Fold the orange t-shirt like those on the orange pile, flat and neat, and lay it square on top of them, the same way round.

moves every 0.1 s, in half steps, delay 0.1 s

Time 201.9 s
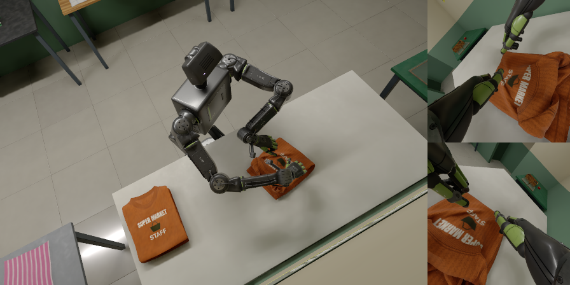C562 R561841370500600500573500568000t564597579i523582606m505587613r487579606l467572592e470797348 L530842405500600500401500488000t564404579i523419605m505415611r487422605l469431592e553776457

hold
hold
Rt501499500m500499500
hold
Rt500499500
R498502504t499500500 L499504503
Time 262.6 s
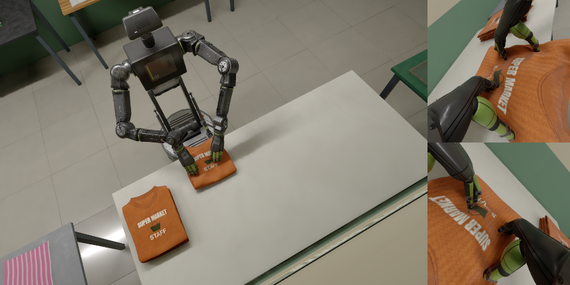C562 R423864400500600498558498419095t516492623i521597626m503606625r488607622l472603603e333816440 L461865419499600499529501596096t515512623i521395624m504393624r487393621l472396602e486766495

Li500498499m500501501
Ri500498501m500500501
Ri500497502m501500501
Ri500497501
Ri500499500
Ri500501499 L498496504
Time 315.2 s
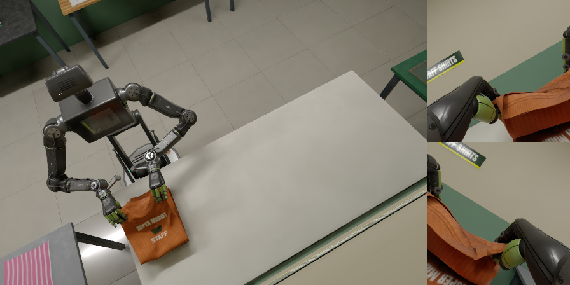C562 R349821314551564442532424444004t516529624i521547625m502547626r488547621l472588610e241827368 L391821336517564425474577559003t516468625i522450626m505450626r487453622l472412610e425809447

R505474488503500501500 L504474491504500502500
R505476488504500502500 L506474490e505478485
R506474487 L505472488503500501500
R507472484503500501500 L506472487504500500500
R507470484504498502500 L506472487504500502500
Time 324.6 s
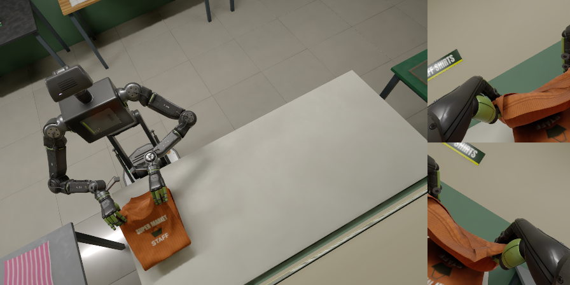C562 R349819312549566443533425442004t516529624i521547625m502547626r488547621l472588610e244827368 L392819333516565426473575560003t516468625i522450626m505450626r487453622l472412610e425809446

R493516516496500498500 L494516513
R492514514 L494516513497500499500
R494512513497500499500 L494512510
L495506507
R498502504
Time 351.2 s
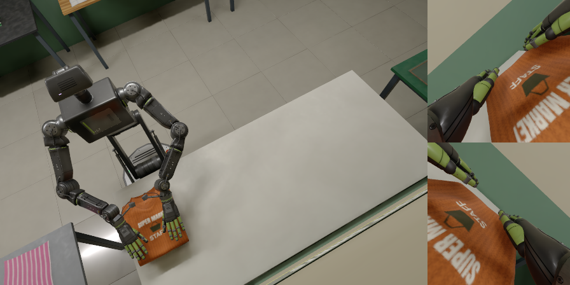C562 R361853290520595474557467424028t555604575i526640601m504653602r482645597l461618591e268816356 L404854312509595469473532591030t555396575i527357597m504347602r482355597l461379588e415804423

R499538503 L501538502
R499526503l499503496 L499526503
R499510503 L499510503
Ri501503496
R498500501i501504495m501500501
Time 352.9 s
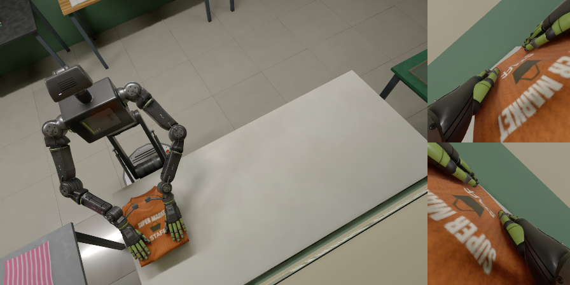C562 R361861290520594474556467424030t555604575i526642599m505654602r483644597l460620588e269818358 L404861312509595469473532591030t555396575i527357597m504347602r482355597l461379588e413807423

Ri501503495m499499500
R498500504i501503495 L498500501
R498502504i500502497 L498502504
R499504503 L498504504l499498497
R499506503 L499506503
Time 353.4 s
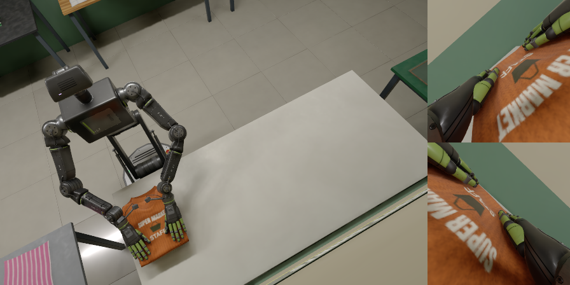C562 R360861290520594474556467424030t555604575i527643598m504653602r482645597l460621588e269819358 L404862312509595469473532591030t555396575i527357597m504347602r482355597l461379588e412807423

R498506504 L499506503
R497508502 L499504503
R498506501i501502496 L499504503
R499504503i501502496 L498506501
R498504504501500502500i501502495m500499502r500499501 L499506503
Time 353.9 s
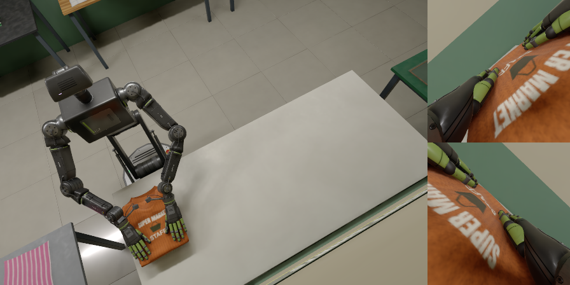C562 R360863290520594473556466424030t555604575i527643598m504654601r482645597l460621588e269819358 L404864313509595469473532591030t555396575i527357597m504347602r482355597l461380588e412808423

R499506503i501503494 L498504504
Ri501503493 L498506504
R499504503i500501496m501497504l500502497 L499506503
R498506504i500499501 L499506503
Ri500498504r500498503 L498506504
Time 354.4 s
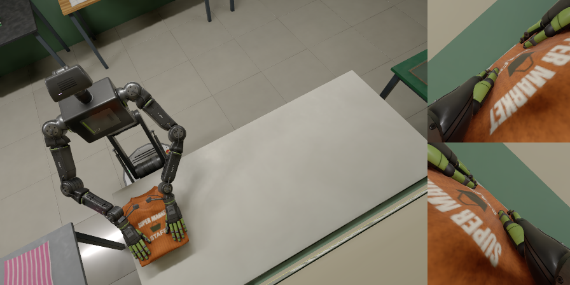C562 R360863290520594473556466425032t555604575i527646591m504655600r482646596l461621588e269820359 L404866313509595469473533591030t555396575i527356596m504346601r482354597l461380588e411809423

Ri500498505m501496505r500497503 L498506504r500501501
R499506503r500497504 Lm500502502
R499508503i499498504r500497503 L499504503i500501501m500502503
Ri499498503m501495505 Lr500502502
R498508504i499498503r501496504 L499506503i500501502m500503504
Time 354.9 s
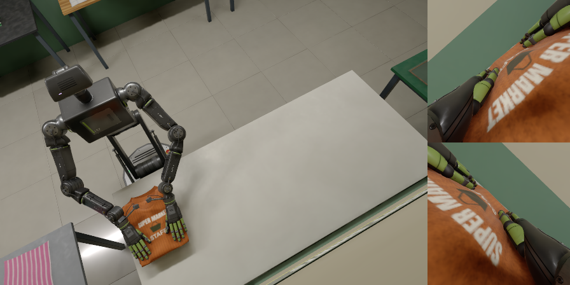C562 R360863290520594472556465425031t555604575i527645595m504655601r482646597l461621588e269820359 L404866313510594468473533590031t555396574i527356596m504345600r482354596l461379588e411810423

R498510504m501496504
Ri500498502m501495505 L499506503i500502502
Li500502502m500504504r500502503
L499508503i500501501r500503503
R498510504 Li500502502m500504504
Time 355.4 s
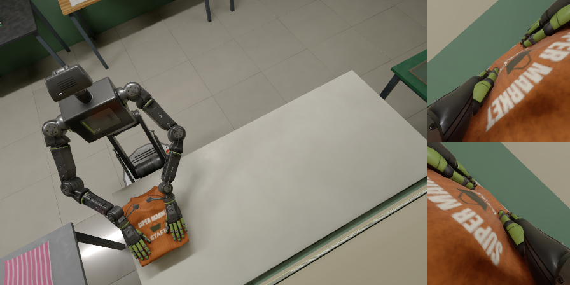C562 R360864290521594472556465425030t555604575i527643597m505654601r482645597l461621588e269820359 L404867313510594467473534590031t555396574i527356596m504345600r482354597l460379588e411810423

Rm500495505 Lm500504505
Lr500503503
Lt500500499m500505505
Lm500505505
Ri499499501m500495506r500496504 Lm500505505r500502503
hold
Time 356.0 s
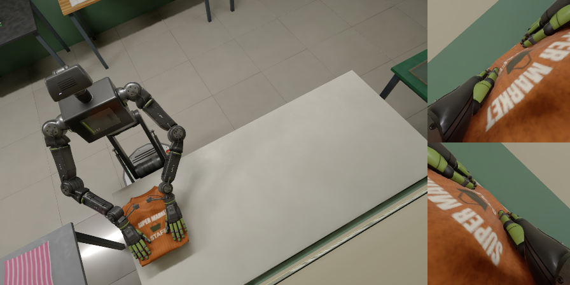C562 R360864290521594472556465425030t556604575i527643597m505654601r482645597l461621588e269820359 L404867313510594467474534590030t555396573i527356596m504346601r482355597l460379588e411811423

Lt498499500r500503504
Lt496499501m500505506
R498502504r501497505 L498498504t496498501r501503503
R498490504 L498486504t497499501
R497476502 L499472503t501500500
R498466501 L499462503t503501500
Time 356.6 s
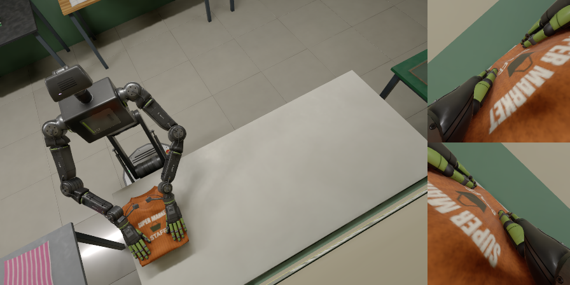C562 R360861290520594473556466425029t556604575i526643597m505651605r483643600l461621588e268819358 L404864313509594468473533591026t552395574i527358598m504349605r483357600l460379588e412809424

R498456501i500501500r501497503 L499454503t504501500i500499499r500499499
R501452502m500501499r500498501l500499500 L499450503m500497497r499498498
R501450502503500501500m500504496r500500499 L498446501503502501500m500496496
R500448500504500502500r499505495l499502497 L499448503505502501500t501501500m500497496
R497446502506500506500m500503497l499504495 L500446504507500500500r500499499
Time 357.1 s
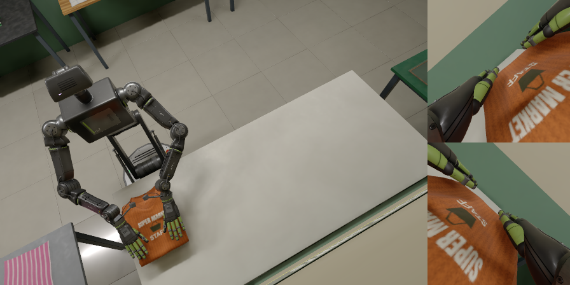C562 R360849290519595475557469424030t556604575i526644597m505652603r483639605l461619590e268815355 L404851313509595471474531591029t556396574i527357597m504347603r482356598l460379587e416803423

R495446503508500507500 L500444507510500501500t500500501m500499499e515458489
R491446505510498506500r500503496 L499442510511502503500
R487444510511498507500r500503496e500464479 L500442516512502505500t499499500
R485444513509500508500e498462480 L499442522514502504500l500500499
R481444516509500508500 L498442524514502504500
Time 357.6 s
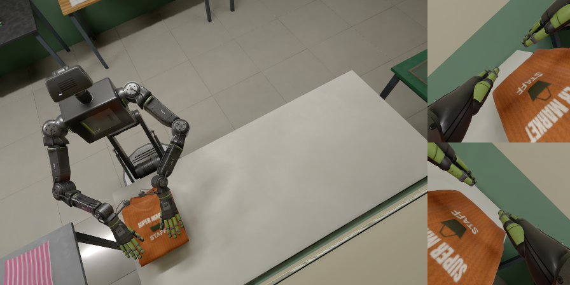C562 R358837292513598483559478422030t556604575i526643597m505654602r483642601l461620589e267808351 L404838316506598479473522594030t556396575i527357597m504346602r482355597l460379587e419794422

R478448518511498507500 L498446529511500503500t501500500
R474448520511498507500 L498446533511500503500l499497496
R471450522509500508500 L499448535513502502500
R472454523509500508500 L499450535513502502500
R472456523509498508500 L498454536511502503500t499500500
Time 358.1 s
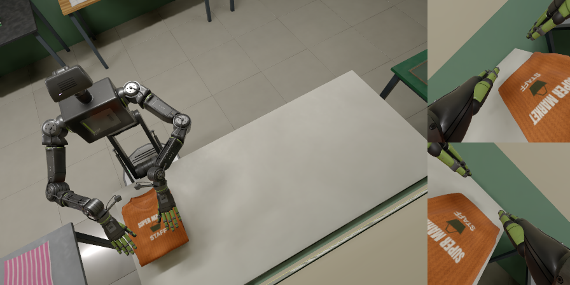C562 R351823298505600493561491421030t556604575i526643597m505654602r483643600l461620588e264800347 L404823325503600491474509596030t557396574i527357597m504346602r482355597l460380588e424784425

R471458522508498507500 L499456538511500503500
R472462523507500505500 L499460538511500503500
R472468523507500505500 L498464533508502502500
R473470521507500505500 L499468531508502502500
R477472520507500505500 L498470529l500498497
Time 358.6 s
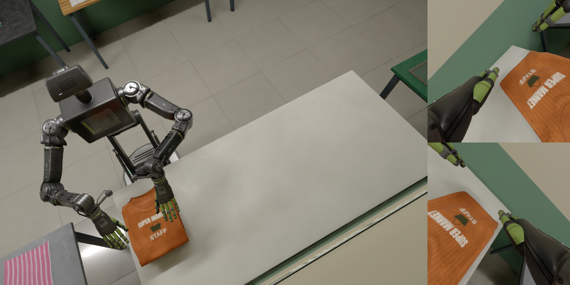C562 R343813304500600500562500422030t556604575i526643597m505654602r483643600l461621588e260795345 L403813334500600500475500597030t555396574i527357597m504346602r482355597l460379588e427779428

R485482513505500504500 L499480522505500501500
R492490507 L500492512
hold
hold
R499500505 L497500502
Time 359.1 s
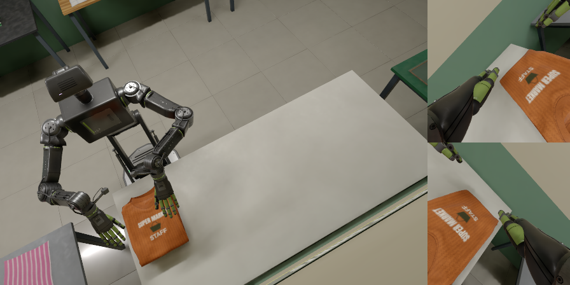C562 R341811305499600502562502422030t556604575i526643597m505654602r483643600l461621588e259794345 L403811337499600502475498597030t555396574i527357597m504346602r482355597l461380588e428778429

R498508517496500498500 L488508511495500499500
R498520529494500494500 L477520520491500496500e507512517
R498528540491500492500 L471530526489498497500e509514520
R498534545489500493500 L468534528487498498500
R498540548488502491500 L464542530485498497500
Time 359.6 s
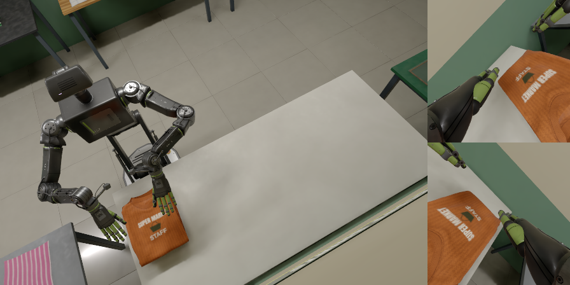C562 R341817313503600495562494422030t556604575i526643597m505654602r483643600l461621588e254800347 L398817341502600494474506596030t555396574i527357597m504346602r482355597l461380588e430781434

R499540547487502489500 L463544528484498496500
R497548546487500489500 L463550528484500496500
R498552545487500489500 L465552527484500496500
R497554543487502489500e470538529 L469556527484498496500
R497556539486502487500e471538530 L473558525482498497500
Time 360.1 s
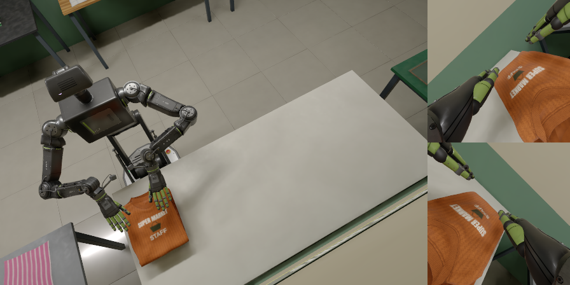C562 R341829323512598484560480422030t555604575i526643597m505654602r483643600l461621588e247809353 L390829347506598480474521594030t555396574i527357597m504346602r482355597l461380588e431790439

R498558533484500488500l500499500 L477560520481498495500
R498560529484500488500r499504495 L480560517481498495500
R498558520486502487500l499502497 L485558511481498495500e489544520
R497558515487502489500r500502497l499504495 L491560508484498496500
R498556508492500493500r500502497 L496558505489500497500
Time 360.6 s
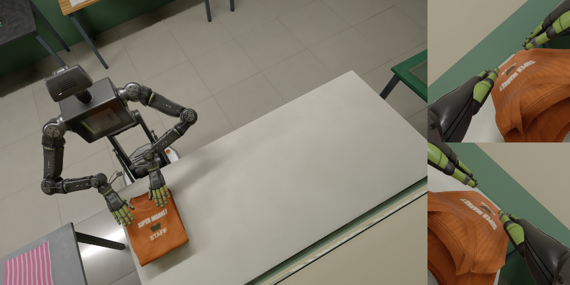C562 R341845329523593470555463425030t555604575i526643597m505654602r482645597l461619590e240820363 L385846351511593464474538589030t555396574i527357597m504346602r482355597l461379588e428803445

R499554503496500498500 L498554504495500499500
R500550500r500502498 L500550500
R499548503 L500548500
R499540503r500502497e499508510 L500542500e491514501
R499534503r500502497 L499534503e492510498
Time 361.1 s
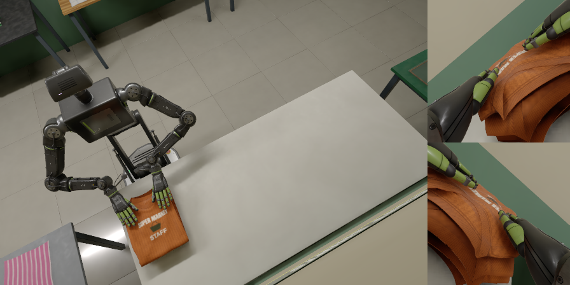C562 R341861330524592468554460426030t555604575i526643597m505654602r483646597l460620589e238827370 L385862351512591461474541588030t555396574i527357597m504346602r482355597l461379588e424812447

R498518501r500500499 L498518501
R498506501r500499501 L498506501
Rr500498502
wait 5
R499500503 L499500503
R499504503 L499502503
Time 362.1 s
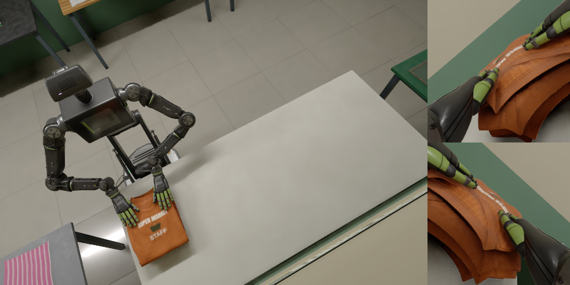C562 R341863330524592468554460426030t556604575i526643597m505654602r483645597l460621588e239827370 L384865351512591461474541587030t555396574i527357597m504346602r482355597l461379588e423813447

R498506501 L499506503
R498506501 L499506503
R498506501 L499506503
R499508503 L498506501
R499508503 L498506501
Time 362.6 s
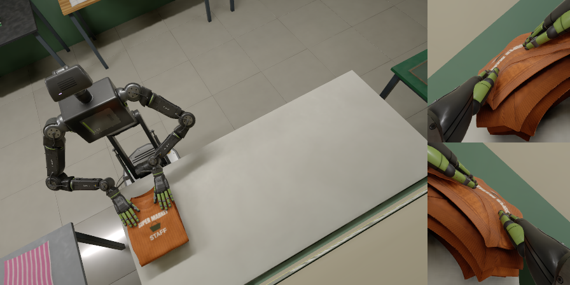C562 R341865330524591467554459427030t555604575i526644597m505654602r483646596l460621588e239828371 L385867351512591461474541587030t555396574i527357597m504346602r482355597l461379587e423814448

R499506503i501500499r499499502l500502497 L499506503
Rl500502496 L499506503
R498504501i501500499m499499501l500500499 L498506501l500500499
R498506501i501500499m499498501r500497504l500503495 L498506501
Ri501500499l499503494 L499506503m500501500
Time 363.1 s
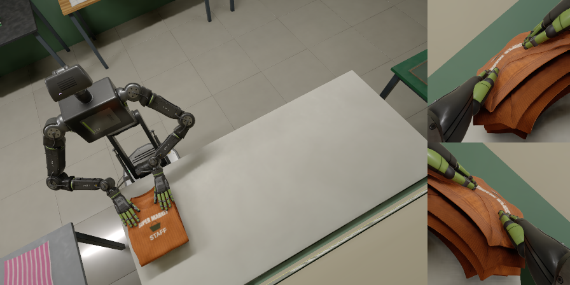C562 R341866330525591467554459427030t555604575i527643598m504654601r482646596l461620588e239828372 L384868351512591460474541587030t555396574i526356596m504346601r482355597l461380589e422815448

R498506504i501500498r500498503l499504493 Ll499497496
Ri501500498r500497503l500500498 Lm500502501r500501501
R498508504i501500497m500499502 L499504503
Ri501501496l500499500 L499506503i501501501m500502502
Ri501502494r500497502l500499500
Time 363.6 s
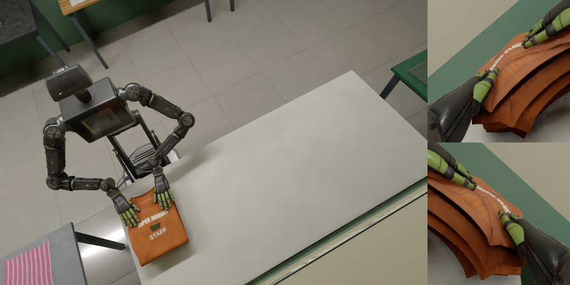C562 R341866330525591466554458427030t555604575i527644596m504654601r482644599l461620589e239829372 L384869351512591460474542587030t555396574i526356596m504346600r482355597l460379588e422815448

Rm500498502r500497502l499503496 L499506503i501502502m500502503r501501502
R499508503t500501500i500502498r500497501l499504494
Ri500502500m500498502l499505493 Lm500502504r501502502
R498508504i499498505r500499498l500504493 L499506503m500503504
R498508504t501500500i499496506m501497503l500501497 Li501502503
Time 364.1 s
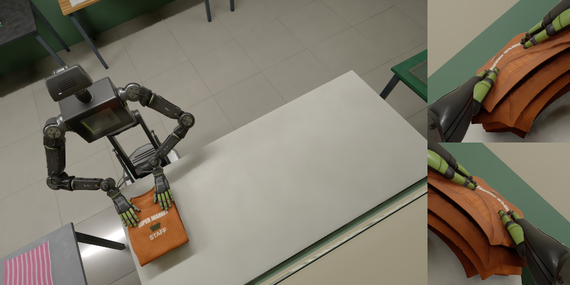C562 R341866330525591466554458427032t555604574i528647591m504654601r482645597l460622587e239829372 L384869351512591460474542587030t555396574i527356596m504345601r482355597l460379588e422816448

Rt501500500m501497504r500497502l500500499
Rt501500500r500497502 Lt499500501m500503503
Rt499500500r500498502l500500499
Ri499498502m501496505r500498503l500503495 Lt498500501
Rt497501500i499498503r500498504l500503494 Lr500502502
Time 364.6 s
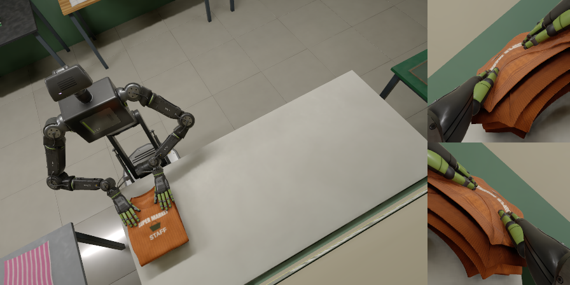C562 R341867330525591466554458427031t556604574i527644595m504654601r482645595l460620588e239829372 L384869351512590459474543587030t555396574i527356597m504346601r482355597l460379588e422816448

Rt501500500r500497505l500504493 Lt498500500i500502502m500503504
Rt500500501m501496505r500496506 Lt498499500
Rt502499501l500500501 Lt497499500m500504504
Ri500498503m502495505r501498504l500498503 L499508503
Rt502499500l500498503
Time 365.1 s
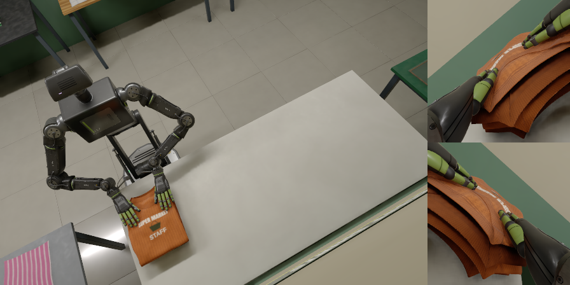C562 R341866330525591466554458427030t556604574i527644596m504654602r482645597l460624583e239829372 L384869351513590459474543587029t553395574i526356597m504346602r482355597l460379588e422816448

Rt502499500m502496503l500499501 Lr501501502
Rt499500500i500499500m501496504r500499501 Li501503503
Rt499500500 Lm501504504
Ri500500499
Rt499500500i500500499
Ri499500499
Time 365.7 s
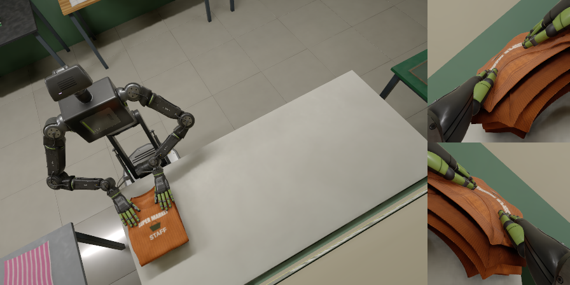C562 R341866330525590466554457427030t556604574i527643598m505653602r483645598l460623585e239829372 L384869351513590459474543587028t552395574i527357597m505347601r482355598l460379588e421816448

Rr500500499 Lt499501501
Ri500500498r500500499
Ri500500497r500500498 Lt499500501m500503505
Ri500502496 Lt498499501r500502501
Ri500503494r500501497
Ri500501497r500498500 Lt500501500i501502502m500502502
Ri500499501r500497502 Lt500501500
